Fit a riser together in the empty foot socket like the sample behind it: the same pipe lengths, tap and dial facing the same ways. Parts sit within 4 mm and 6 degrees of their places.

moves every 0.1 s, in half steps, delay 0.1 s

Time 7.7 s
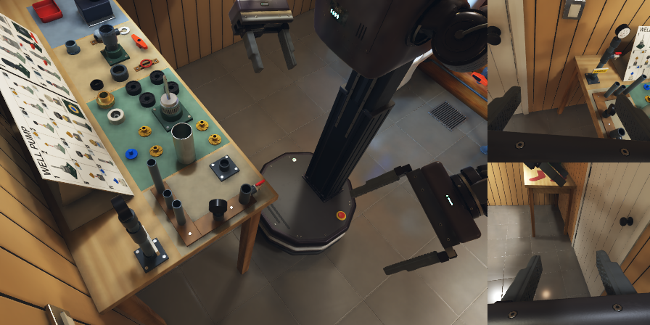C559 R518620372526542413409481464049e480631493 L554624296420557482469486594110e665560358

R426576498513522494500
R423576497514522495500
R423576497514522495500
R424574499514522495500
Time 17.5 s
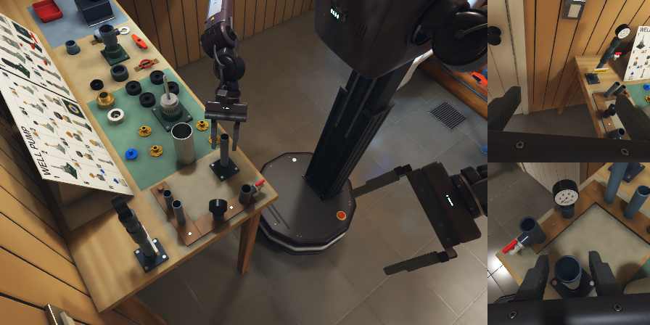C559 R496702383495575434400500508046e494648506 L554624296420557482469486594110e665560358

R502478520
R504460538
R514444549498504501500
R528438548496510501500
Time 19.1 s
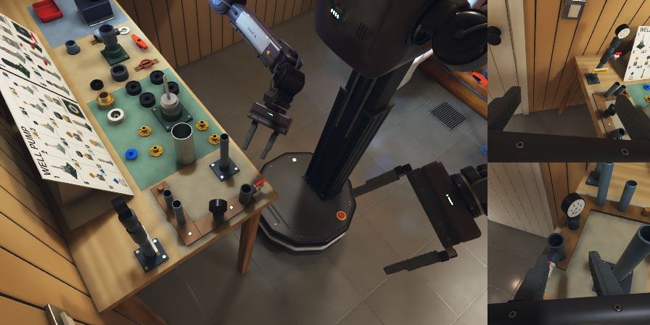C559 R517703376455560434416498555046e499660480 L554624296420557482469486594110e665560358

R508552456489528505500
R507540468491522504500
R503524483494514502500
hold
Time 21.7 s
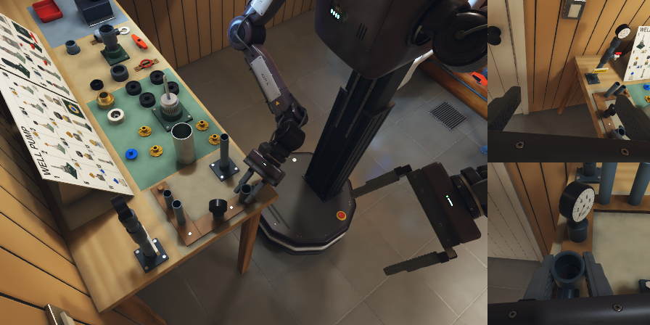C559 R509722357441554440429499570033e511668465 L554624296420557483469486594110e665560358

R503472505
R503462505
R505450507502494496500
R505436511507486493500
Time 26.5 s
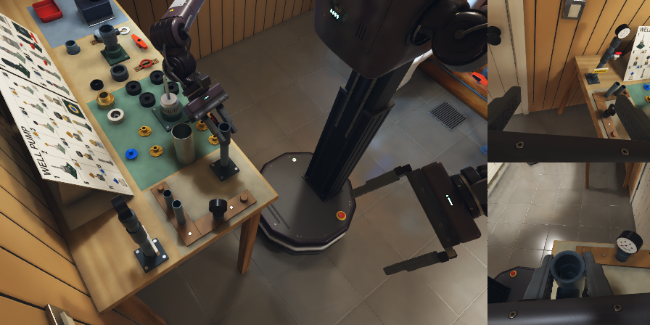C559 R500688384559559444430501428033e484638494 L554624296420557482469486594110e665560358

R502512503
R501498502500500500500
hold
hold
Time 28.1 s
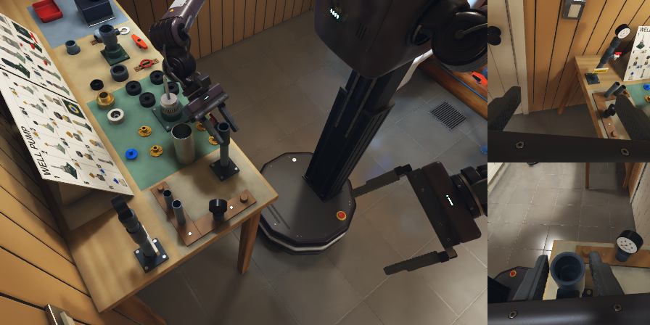C559 R500688384559559444430502428047e484638494 L554624296419557482469486594110e665560358

hold
hold
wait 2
R485482517
R468464531
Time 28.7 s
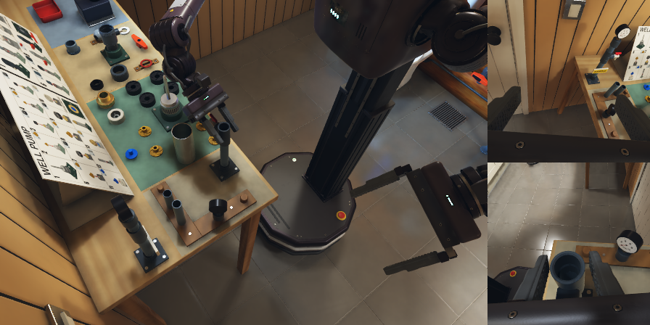C559 R499687386559559444430502428047e484637495 L554624296419557483469485594110e665560358

R453450537500504500500
R444442528501506502500
R439448493505512504500
R441468453508520504500
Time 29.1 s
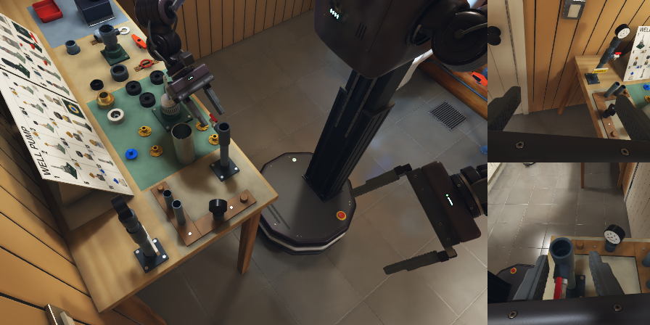C559 R486676389554561442426502433047e481631497 L554624297419557482469486594110e665560358

R445506434509526506500
R448542434507526507500
R452562441507524507500
R454570447507524507500
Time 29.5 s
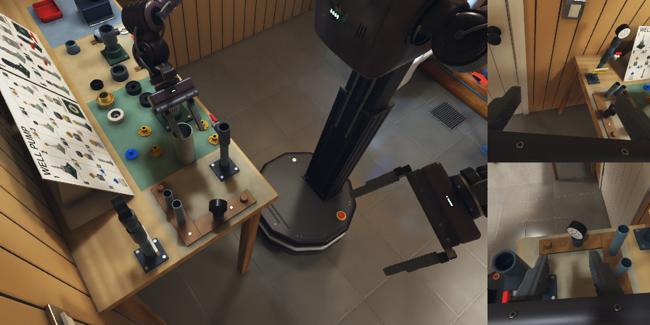C559 R474682375541566437415502447047e480632485 L554624296420557482469485594110e665560358

R456574450506524505500
R457576452506524505500
R457576452509524506500
R457572452507522507500
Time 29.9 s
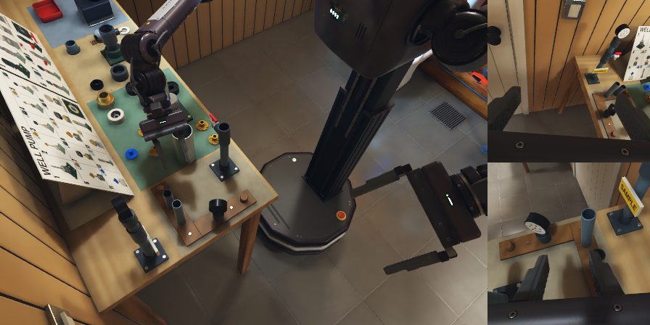C559 R464699363527571435407502463047e482636473 L554624296420557482469486594110e665560358

R466560461506518505500
R475544474505514504500
R488522489
hold
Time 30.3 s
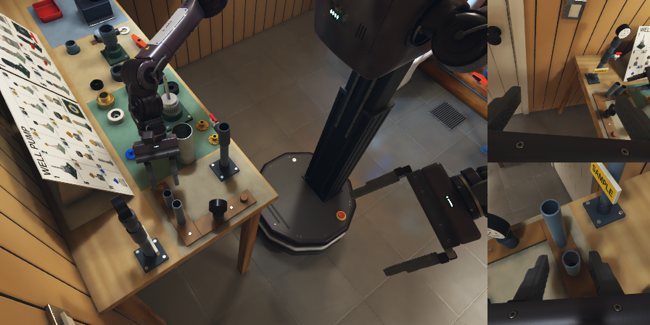C559 R458708356519574436404501473047e484638463 L554624296420557482469485594110e665560358

hold
R501498504
R501502502
R503518493
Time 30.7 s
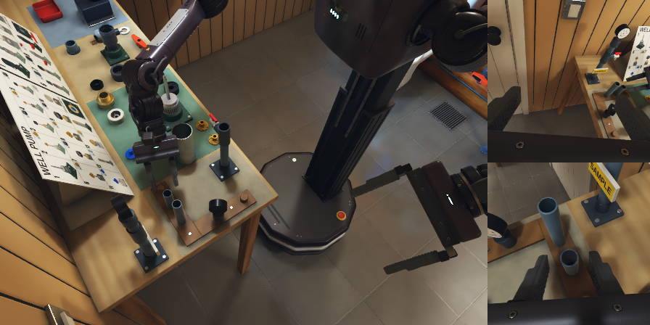C559 R458709356518574436404500473047e484638463 L554624296419557482469486594110e665560358

R505534487
R508546483498502501500
R508550483
R505542487
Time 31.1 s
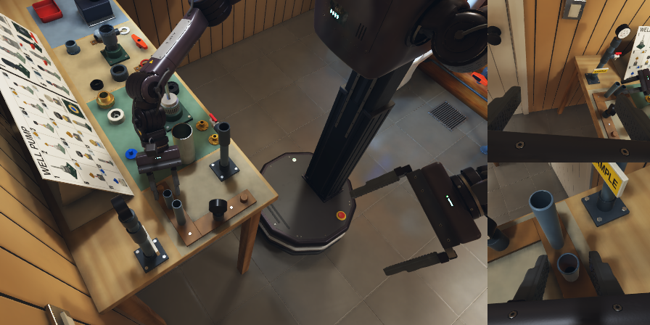C559 R459719352518574435404500473047e488640455 L554624296420557482469485594110e665560358

R503526491
R503512498
hold
hold
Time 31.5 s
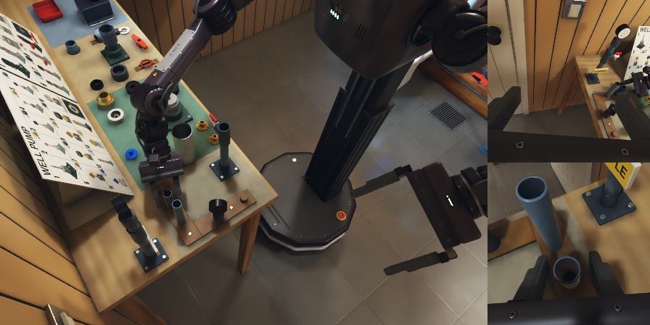C559 R460723350518574435404500474047e490641451 L554624296420557482469485594110e665560358

hold
hold
hold
R503496505
hold
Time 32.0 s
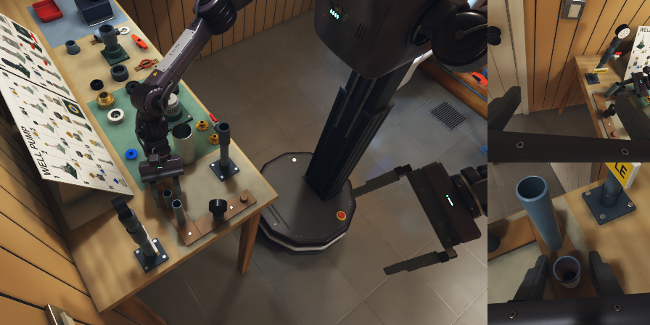C559 R460722350517574435404500474047e489641451 L554624296419557482469486594110e665560358

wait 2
R502498503500500500460
R502498503500500500460
R502496503500500500460
hold
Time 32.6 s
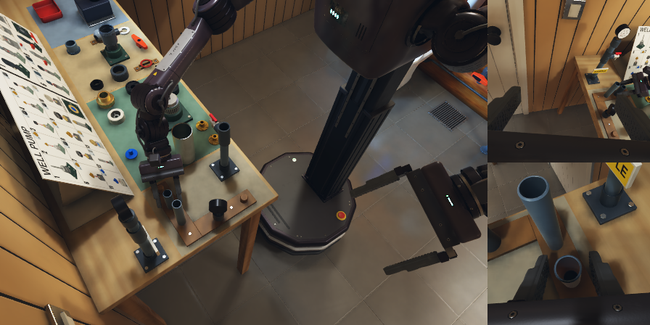C559 R460723350518574435404500474041e489641451 L554624296419557482469486594110e665560358

R502498503500500500466
R502498503
R502494503
R502484503
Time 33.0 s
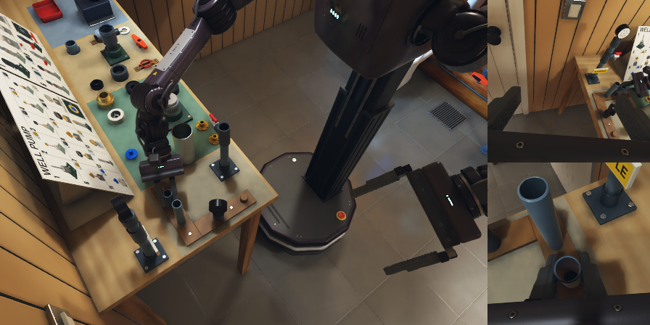C559 R460722350518574436404500474024e489641451 L554624296419557482469486594110e665560358

R501472504498500501500
R501464504
R505450507
R509434513499502498500
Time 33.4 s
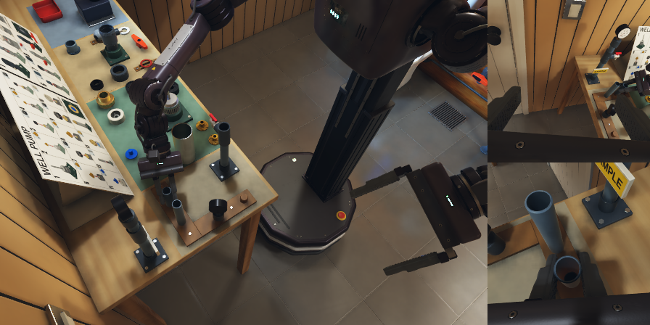C559 R460716350517574435404499474024e486639457 L554624296419557483469486594110e665560358

R517422522e483496553
R529418536502504499500
R535416544502506499500
R537416547500506500500
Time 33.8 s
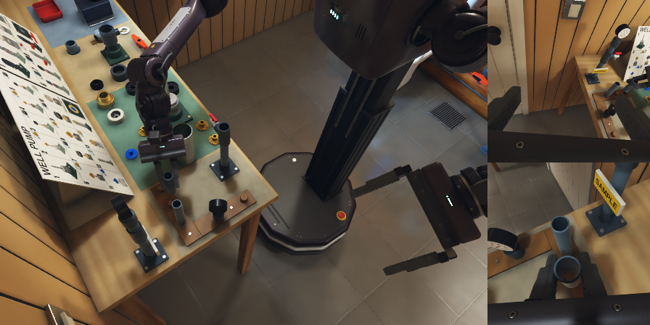C559 R464699356515574435403500477024e482638472 L554624296419557483469485594110e665560358

R537418547499506498500
R536418546499506498500
R539420546500504500500
R544422547500504500500
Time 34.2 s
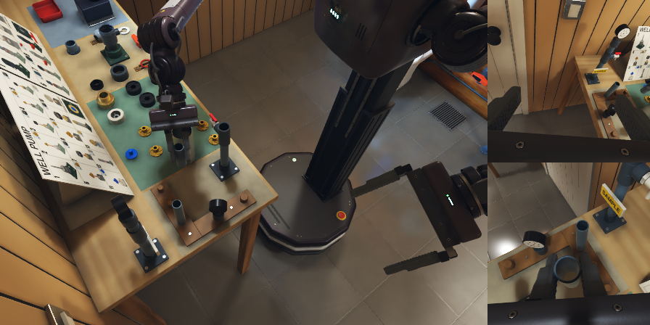C559 R472681366512574434402500482024e481635485 L554624296419557483469485594110e665560358

R550428548499506498500
R558436550499506498500
R568450550499506498500
R578468551498506497500
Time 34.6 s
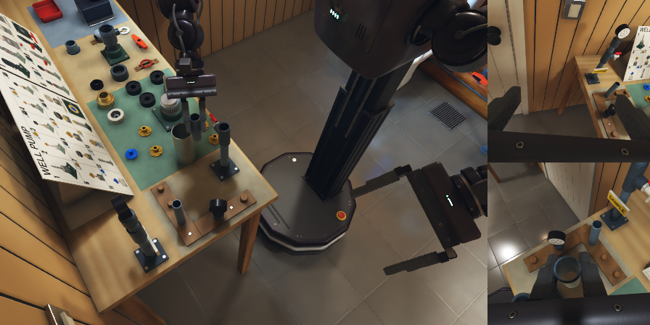C559 R484666377509574433401500487024e481632496 L554624296419557483469485594110e665560358

R568492543498504497500
R545516527499502498500
R522524514
hold
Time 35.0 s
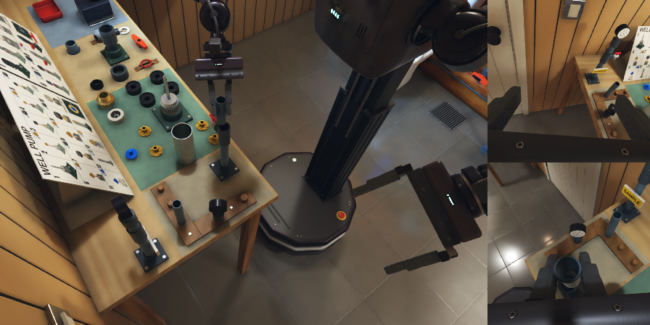C559 R497666384508573432401501490024e484633503 L554624296419557482469486594110e665560358

R501502502
hold
hold
R502500503
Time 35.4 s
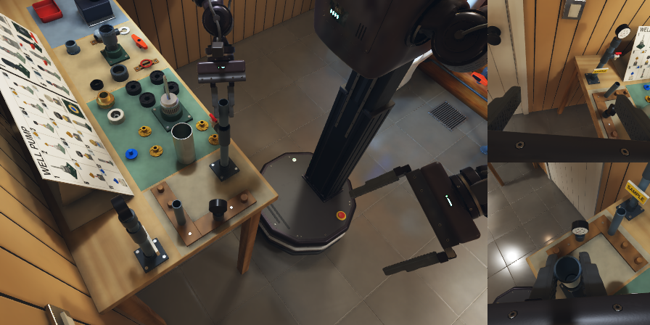C559 R497667384508573432401501490024e484633503 L554624296420557482469486594110e665560358

R499506503
R499510503
R499512503
R502512503
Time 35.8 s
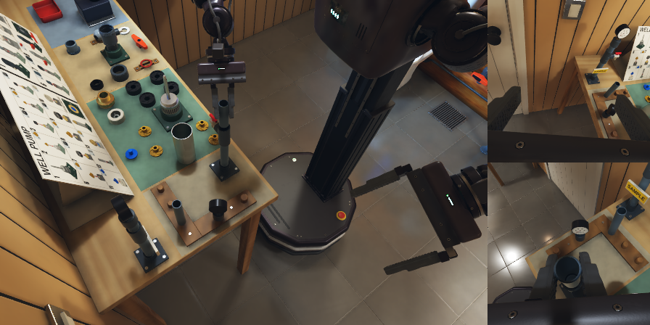C559 R497669384508573432401501490024e485634503 L554624296419557482469486594110e665560358

R502510503
R501508502
R501510502
R502510503
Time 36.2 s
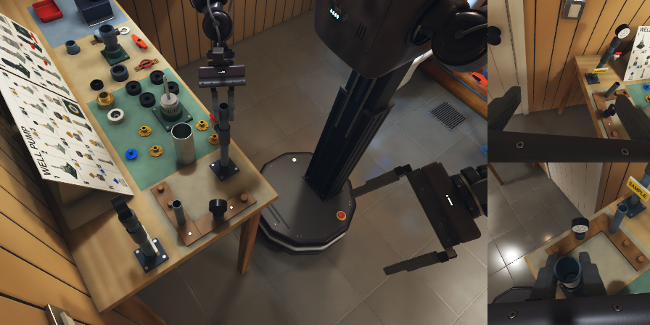C559 R497671384508573432401501490024e485635504 L554624296420557482469486594110e665560358

R501510504
R499510503
R501510502
R501508502
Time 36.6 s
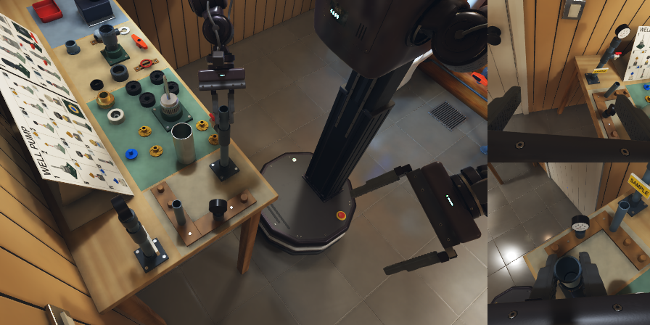C559 R497674384508573432401501490024e486636504 L554624296420557482469486594110e665560358

R501510502
R502510503
R502510503
R502510503
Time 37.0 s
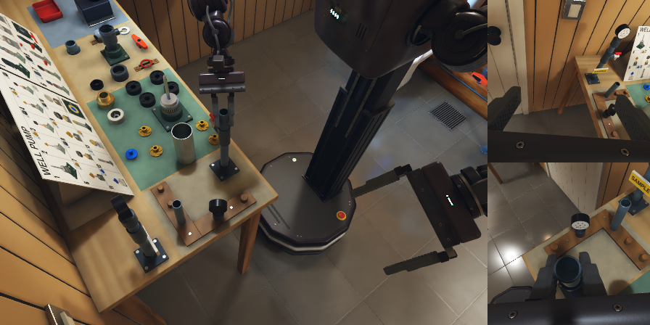C559 R497676384508573432401501490024e486636505 L554624296420557482469486594110e665560358

R501512504
R501514504
R499500503
hold
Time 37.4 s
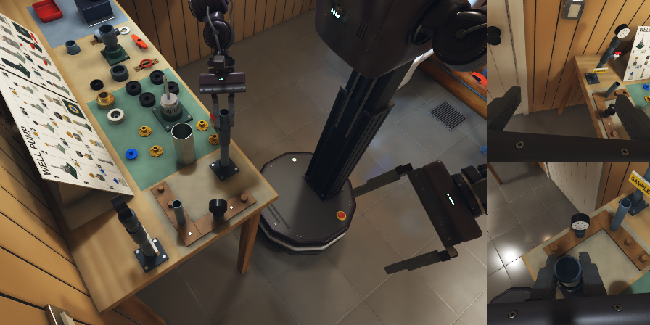C559 R497676384508573432401501490024e486636505 L554624297419557482469486594110e665560358

hold
hold
hold
hold
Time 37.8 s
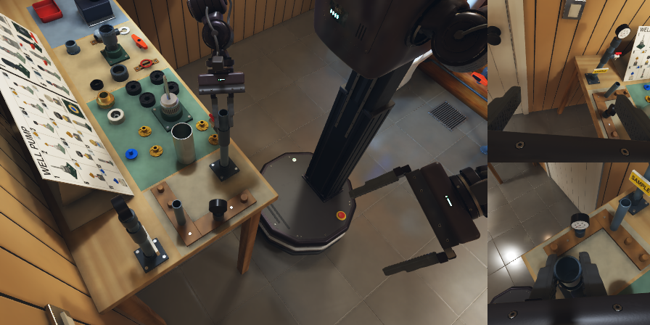C559 R497676384508573432401501490024e486636505 L554624296420557482469486594110e665560358

hold
hold
R501500502500500500522
hold
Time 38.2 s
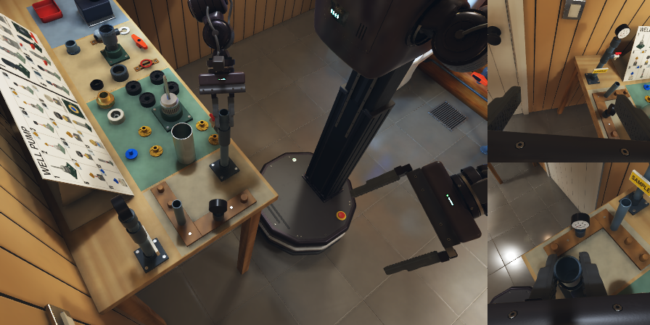C559 R497676384508573432401501490024e486636505 L554624296419557482469486594110e665560358

hold
hold
hold
R499498503
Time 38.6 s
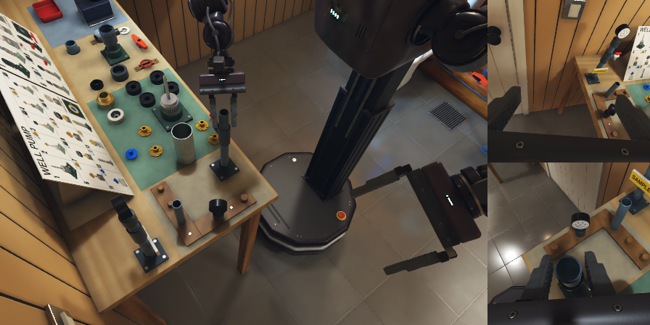C559 R497676384508573432401501490046e486636504 L554624296420557482469486594110e665560358

hold
hold
R502498503
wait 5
R499500503
hold
hold
R499480520 L485522517499502498460e505520475
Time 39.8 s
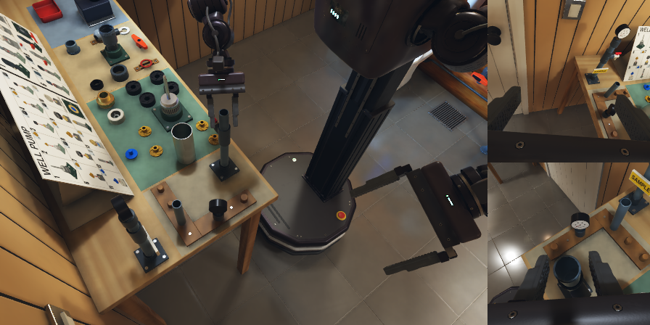C559 R497676384508573432401501490046e486636505 L554624296420557482469486594110e665560358

R494458541499502498500 L469548533498506497460e500530454
R482444556497506499500 L458566545498508497460e486526441
R465444563496510501500 L452578550497508495500
R442464550494520502500 L449582552497508495460
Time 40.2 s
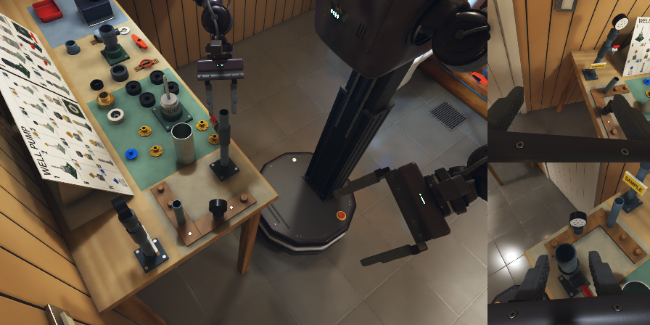C559 R494667393506572431400501493046e489628516 L546636303420558485473487596089e662566346

R422486534491528501500 L449582552497508495464
R413494526489530502500 L449582552497508495500
R414496523488532503500 L450582551497508495500
R415498524488532503500 L452582550497508495500
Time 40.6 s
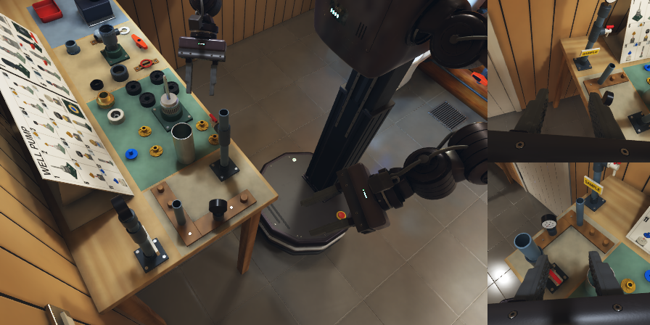C559 R476664400490567427401500514046e494622526 L534654314422561489479491597046e655579329

R418498525491532504500 L452580550497508495500
R428496523492528503500 L452580550497508495500
R444496517492522503500 L450582551497508495500
R469498512 L450582551497510495500
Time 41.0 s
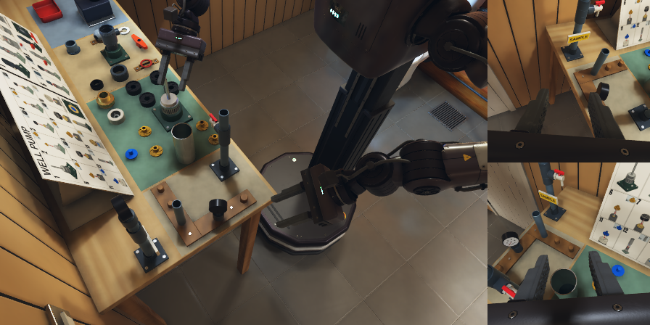C559 R459663405472561426406500535046e496620530 L523673325424564492485494599046e647611319

R493500505 L450582554497510495500
L450580554497508495500
L451580556497508495500
L450580554497510495500
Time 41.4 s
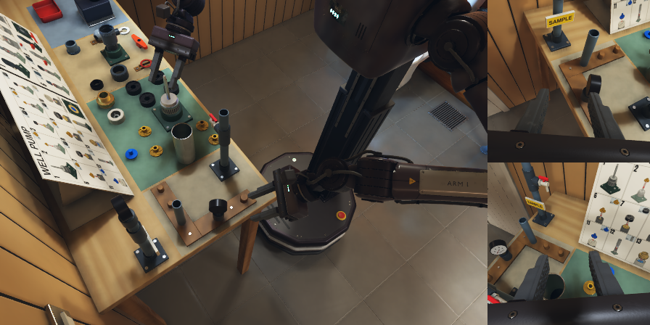C559 R456663405469561426408500538046e497620530 L511692336426567496492498600046e636640322

L450578551497510495500
L459566543498506497500
L473548531499504498500
L487524516
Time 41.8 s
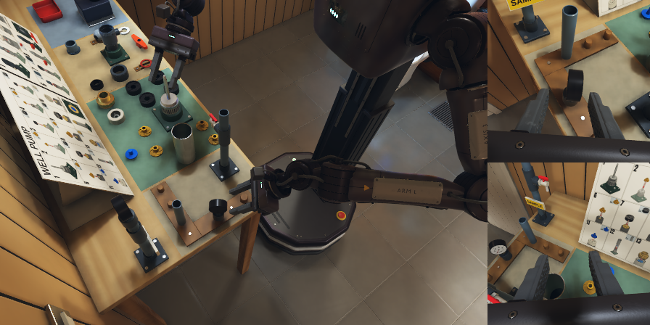C559 R456664406470561426408500538046e497620530 L501708346428570499498500600046e625653328

hold
hold
R503498501
hold
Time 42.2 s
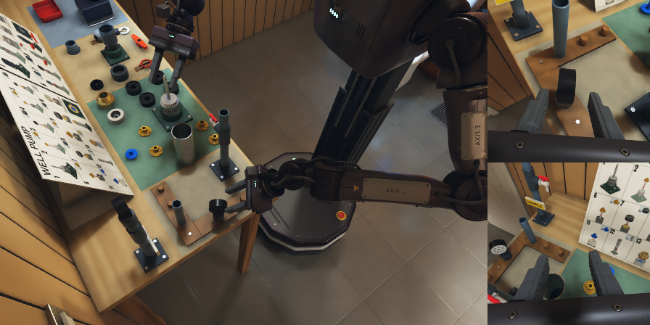C559 R456663406470560426407500538046e497620530 L500710347428569499499500600046e625653329

hold
R502498499
R503498498 L504498499
hold
hold
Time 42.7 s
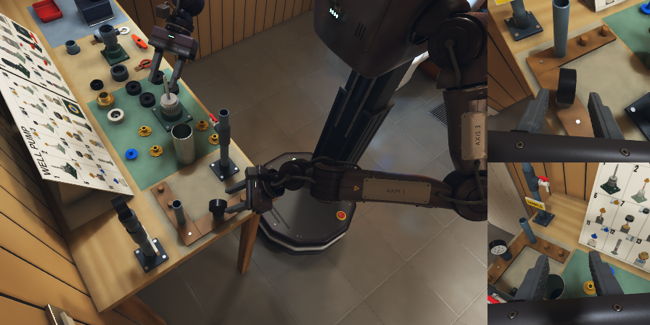C559 R456663405470560426407500538046e496620530 L500710347428569499499500600046e625653328

hold
L487512499
L473526499
L462534502499502498500
